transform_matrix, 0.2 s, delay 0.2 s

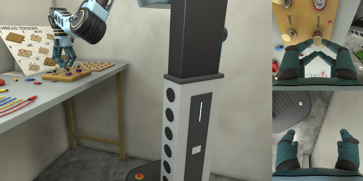R 134 -260 528, 22 -1 -98, 88 -42 20, 112, tips 19 -66 131, 19 66 131, -19 66 131, -19 -66 131. L 293 439 919, -1 1 -100, -65 -76 0, 19, tips 19 17 130, 19 -18 131, -19 -6 127, -19 7 127. Base. Camera -653 503 1076, 86 -40 -31, -42 -91 -1
right matrix: 0.415 0.883 0.219 0.134 0.906 -0.423 -0.013 -0.260 0.081 0.204 -0.976 0.528; gripper: 0.112; thumb: 0.019 -0.066 0.131; index: 0.019 0.066 0.131; middle: -0.019 0.066 0.131; ring: -0.019 -0.066 0.131
left matrix: 0.759 -0.651 -0.006 0.293 -0.651 -0.759 0.005 0.439 -0.008 0.000 -1.000 0.919; gripper: 0.019; thumb: 0.019 0.017 0.130; index: 0.019 -0.018 0.131; middle: -0.019 -0.006 0.127; ring: -0.019 0.007 0.127
base: 0.000 0.000 0.000

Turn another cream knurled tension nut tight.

right matrix: 0.415 0.883 0.220 0.134 0.906 -0.422 -0.013 -0.260 0.081 0.205 -0.975 0.528
left matrix: -0.186 -0.983 -0.001 0.311 -0.983 0.186 -0.001 0.446 0.001 0.001 -1.000 0.919; gripper: 0.004; thumb: 0.018 0.007 0.127; index: 0.019 -0.002 0.125; middle: -0.019 0.000 0.125; ring: -0.019 0.001 0.125
